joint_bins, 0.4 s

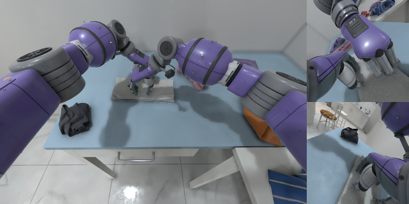R joints 98 19 -74 74 91 -63 -40, 551 48 854, 0 0 -100, 6 100 0, 36, tips 15 21 125, 21 72 125, 4 72 125, -13 72 121. L joints 107 7 -78 25 112 -76 -83, 638 41 854, 0 0 -100, 7 100 0, 36, tips 15 -21 125, 21 -73 125, 4 -72 125, -13 -73 122. Torso joints 390. Base. Head 0 52. Camera 175 0 1263, 62 0 -78, 0 -100 0

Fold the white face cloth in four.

125 127 128 126 127 130 125 96 128 128 128 128 128 128 128 128 128 128 128 128 126 125 129 120 127 128 123 96 128 128 128 128 128 128 128 128 128 128 128 128 128 128 128 128 128 128
